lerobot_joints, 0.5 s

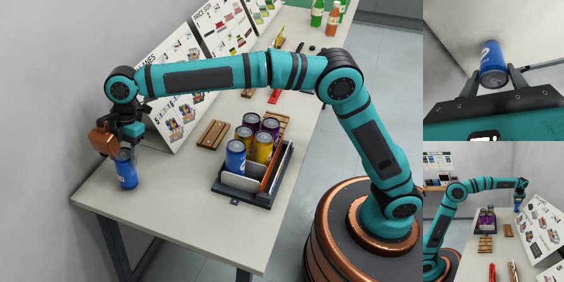R joints -3 29 67 13 78 -64, 962 105 113, 11 23 -97, -91 42 0, 59. Camera 695 858 861, 2 -74 -67, -100 -2 -1
{"j1.pos": -3.5, "j2.pos": 28.6, "j3.pos": 66.7, "j4.pos": 13.3, "j5.pos": 77.6, "j6.pos": -64.0, "grip.pos": 54}

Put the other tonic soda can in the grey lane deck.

{"j1.pos": -3.5, "j2.pos": 28.4, "j3.pos": 64.0, "j4.pos": 13.2, "j5.pos": 80.3, "j6.pos": -63.3, "grip.pos": 42}
